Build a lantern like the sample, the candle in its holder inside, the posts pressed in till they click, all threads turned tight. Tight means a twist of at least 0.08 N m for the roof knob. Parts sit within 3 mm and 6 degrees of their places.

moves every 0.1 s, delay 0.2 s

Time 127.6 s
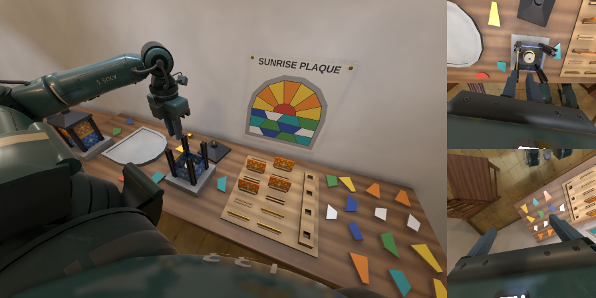C542 R615534249500600500422500562110e606489175 L467582351501600500579499439020e401541317 E539542

L528512475500519500500
L528513476499519499500
L528513476499518499500e517488514
L528513476500518500500e519485516
L527512476500518500500e522485517
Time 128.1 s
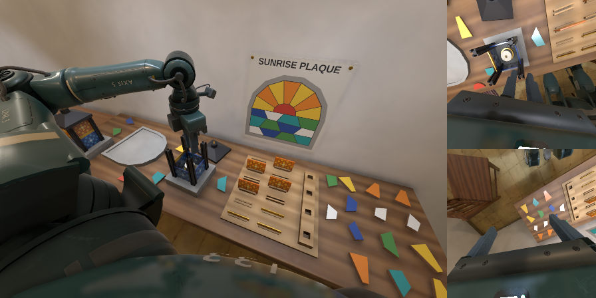C542 R615535249500600500421500562110e606490175 L484588337500600499551499414020e409536325 E539542

L527512476500518500500e526487518
L527512475500518499500e529486517
L528513476500518499500e532489518
L527513476500519500500e535491518
L527514477499519500500e537493517
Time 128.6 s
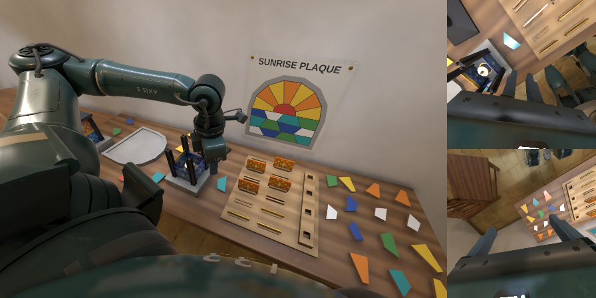C542 R615534249500600500422500562110e606489175 L497593325500600500523500403020e423528335 E539542

L526518478499518499500e539495514
L523522480500518499500
L519528483500518500500
L515532487500518500500
L510535492500518499500
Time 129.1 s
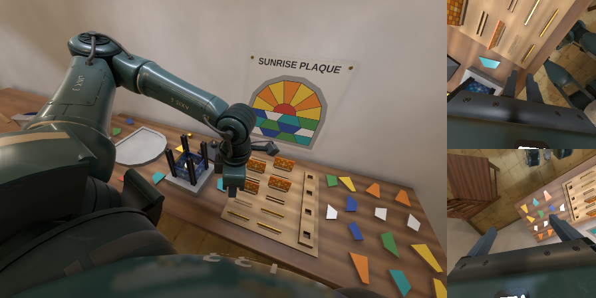C542 R615534249500600500422500562110e606489175 L511606313499600499485499401020e444527343 E539542

L506535495500517499500
L503529498500513499500
L501521500500507500500
L500513500500503500500
L500507500
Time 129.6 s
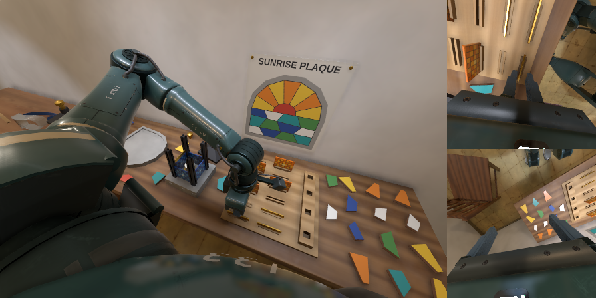C542 R615534249500600500422500562110e606489175 L513620312499600500463499407020e453535345 E539542

hold
hold
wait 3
L500504500e503500500
L500508500500499500500e505502500
L500510500e503502501
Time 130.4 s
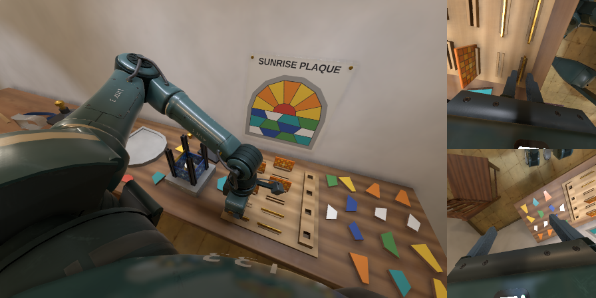C542 R615534249500600500422500562110e606489175 L513623312500600500462499407020e454536345 E539542

L500509500e503505500
L500506500
L500503500
hold
hold
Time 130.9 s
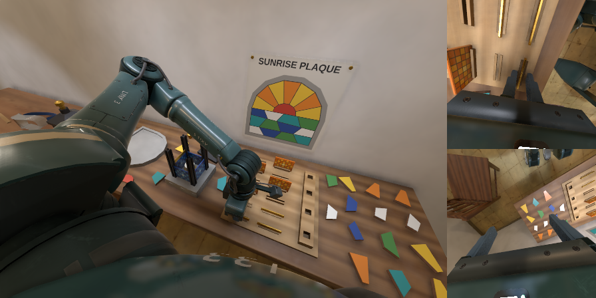C542 R615534249500600500422500562110e606489175 L513627311500600500463499407020e455537345 E539542

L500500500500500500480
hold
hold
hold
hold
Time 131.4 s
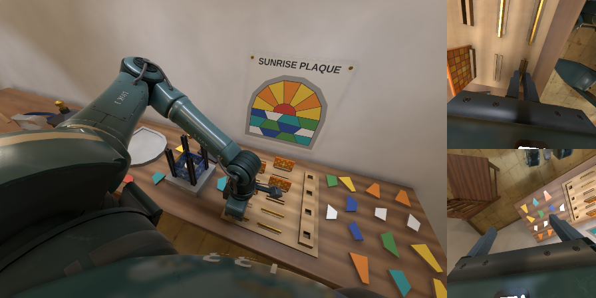C542 R615534249500600500422500562110e606489175 L513627311500600500463499407004e455538345 E539542

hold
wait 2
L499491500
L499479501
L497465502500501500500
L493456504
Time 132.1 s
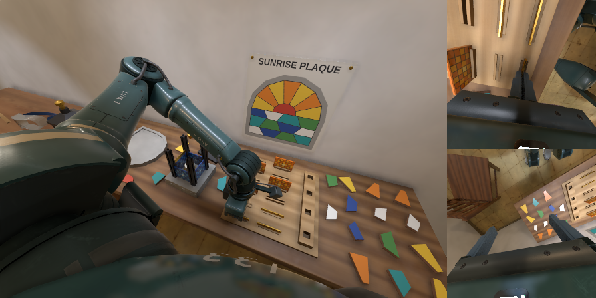C542 R615534249500600500422500562110e606489175 L513623312500600500463499407003e453535345 E539542

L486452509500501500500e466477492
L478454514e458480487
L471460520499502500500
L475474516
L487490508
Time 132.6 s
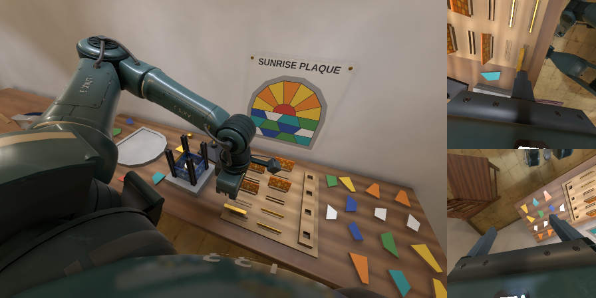C542 R615534249500600500422500562110e606489175 L506601316500600500462500408000e433526339 E539542

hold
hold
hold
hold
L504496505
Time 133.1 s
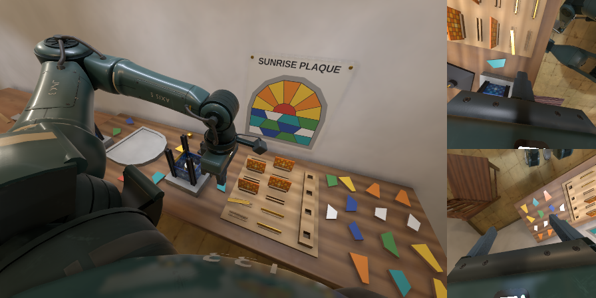C542 R615534249500600500422500562110e606489175 L501596320500600499460499408000e429527337 E539542

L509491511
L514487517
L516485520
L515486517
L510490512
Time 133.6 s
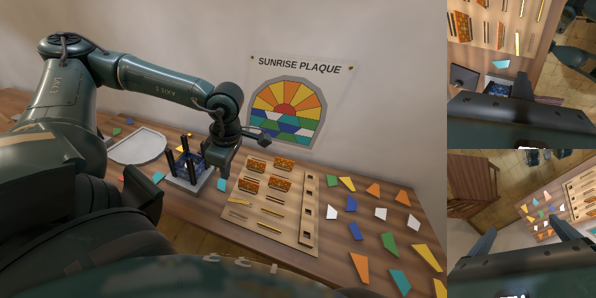C542 R615534249500600500422500562110e606489175 L506591326500600499460499408000e432525338 E539542

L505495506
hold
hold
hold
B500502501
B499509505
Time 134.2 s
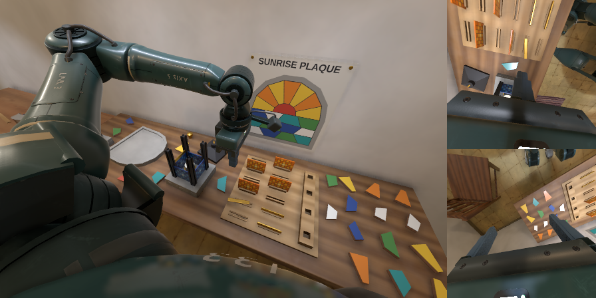C542 R615534249500600500422500562110e606489175 L509589329500600499460499408000e434523339 E539542

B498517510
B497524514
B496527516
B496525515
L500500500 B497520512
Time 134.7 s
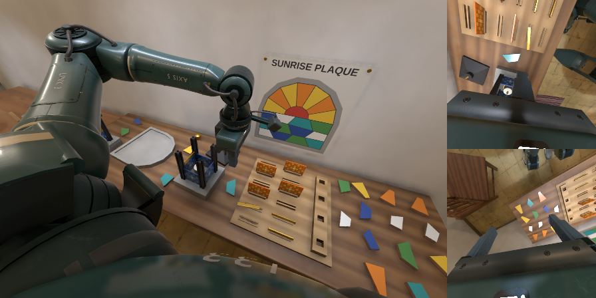C542 R615534249500600500422500562110e607489173 L509589329500600499460499408000e437523338 E539542

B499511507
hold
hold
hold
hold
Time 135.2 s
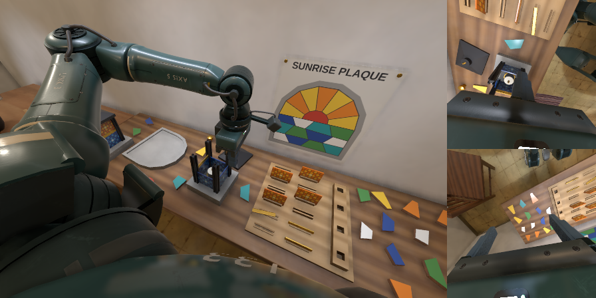C542 R615534249500600500422500562110e605489175 L508589330500600499460499408000e434523339 E539542

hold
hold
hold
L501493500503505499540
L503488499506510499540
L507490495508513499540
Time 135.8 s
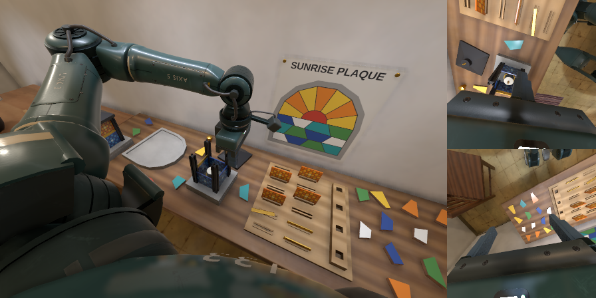C542 R615534249500600500422500562110e606489175 L509588329501600501458501409000e434523339 E539542

L511496492508514499540
L513502491508515500540
L513507491508514500540
L513509491508514500540
L512509491508514500540
